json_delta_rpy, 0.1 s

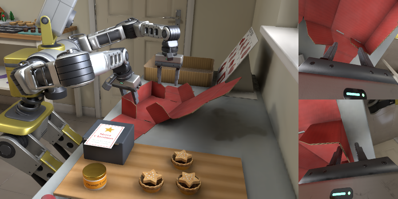R 365 -45 41, 17 33 -93, -89 45 0, 40. L 509 75 82, -1 -1 -100, -98 20 1, 64. Base. Camera 508 -1034 480, -6 91 -40, 100 8 2

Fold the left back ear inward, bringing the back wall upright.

{"right": {"position": {"x": 0.2, "y": -0.1, "z": -0.4}, "grip": 0.30}}
